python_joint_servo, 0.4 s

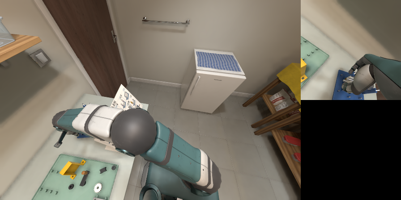R joints -85 39 82 25 1, 107 665 220, -1 -5 -100, 10 99 -5, 19, tips 15 23 124, 16 71 125, 6 43 74. Torso joints 660. Base. Camera 11 189 803, 59 13 -80, 21 -98 0
arm.servo_j([-1.477, 0.675, 1.439, 0.435, 0.010])
arm.gripper.move(0.019)
arm.move_thumb(0.015, 0.023, 0.124)
arm.move_index(0.016, 0.071, 0.125)
arm.move_middle(0.006, 0.043, 0.074)
torso.move(0.660)
base.move(0.000, 0.000, 0.000)

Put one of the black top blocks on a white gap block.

base.move(-0.083, 0.000, 0.000)
